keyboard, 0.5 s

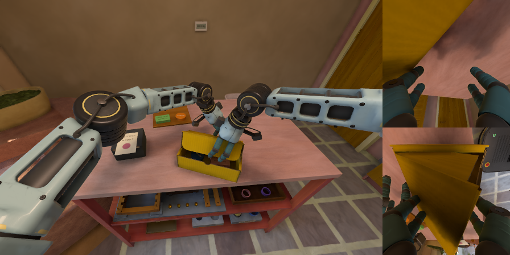R 97 394 357, -27 95 18, -28 10 -95, 88, tips 17 -53 129, 19 51 131, -19 49 131, -19 -48 131. L 129 429 504, 46 87 21, -42 0 91, 84, tips 18 51 131, 19 -49 131, -19 -50 131, -19 51 131. Base. Head 10 41. Camera 512, 0 66 76, 100 0 0

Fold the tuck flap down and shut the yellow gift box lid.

R> a1 s5 k15 j7 x18 thumb 1 4 0 index 0 -2 -1 L> f1 w1 z7 index 0 -2 -1
